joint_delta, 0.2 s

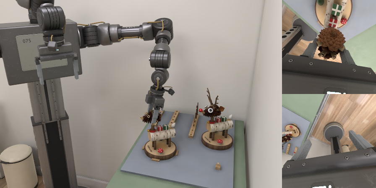R joints 142 -11 -137 83 -34 57 -169, 527 4 1353, 0 0 -100, 0 -100 0, 110. L joints 103 60 -125 104 -60 11 33, 457 413 1062, -4 -20 -98, 99 -17 0, 61. Torso joints 920. Base. Camera 1471 -126 1662, -83 40 -38, 44 90 -2

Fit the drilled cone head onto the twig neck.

R500500500500500500500500 L495499497498506497499492 B500500500
